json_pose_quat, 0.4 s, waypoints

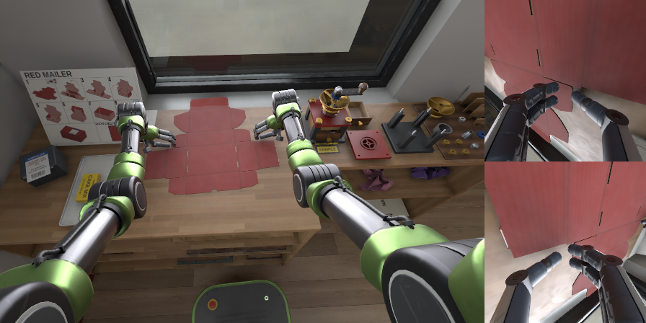R 727 -148 31, 14 55 -83, -10 84 54, 10, tips 0 -14 145, 12 13 146, -12 13 146. L 729 234 24, 15 -54 -83, 9 84 -54, 18, tips 0 17 145, 12 -18 147, -12 -18 147. Base. Camera 105 -7 819, 54 -6 -84, -10 -99 0
{"right": {"position": [0.727, -0.148, 0.031], "rotation": [0.082, -0.027, 0.955, 0.284], "gripper": 0.010, "thumb": [0.000, -0.014, 0.145], "index": [0.012, 0.013, 0.146], "middle": [-0.012, 0.013, 0.146]}, "left": {"position": [0.729, 0.234, 0.024], "rotation": [0.084, 0.020, 0.956, -0.282], "gripper": 0.018, "thumb": [0.000, 0.017, 0.145], "index": [0.012, -0.018, 0.147], "middle": [-0.012, -0.018, 0.147]}, "base": [0.000, 0.000, 0.000]}

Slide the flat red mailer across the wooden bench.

{"right": {"position": [0.726, -0.147, 0.014], "rotation": [0.084, -0.026, 0.955, 0.283], "thumb": [0.000, -0.015, 0.146], "index": [0.012, 0.014, 0.146], "middle": [-0.012, 0.014, 0.146]}, "left": {"position": [0.728, 0.233, 0.017], "rotation": [0.083, 0.019, 0.956, -0.282], "gripper": 0.020, "thumb": [0.000, 0.021, 0.146]}}
